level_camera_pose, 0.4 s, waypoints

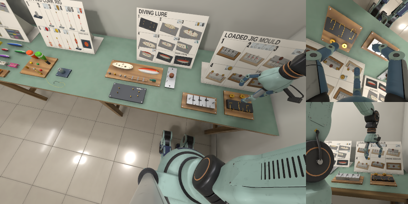R 458 438 218, -1 100 0, -98 -1 21, 89, tips 0 -58 147, 43 25 147, -43 25 147. Base. Camera 624, 0 93 36, 100 0 0
R615609305499600500402499521089t500500500i500500500m500500500 B500500500

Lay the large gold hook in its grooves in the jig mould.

R628628303500600500402500521054t500515497i482489485m518489485
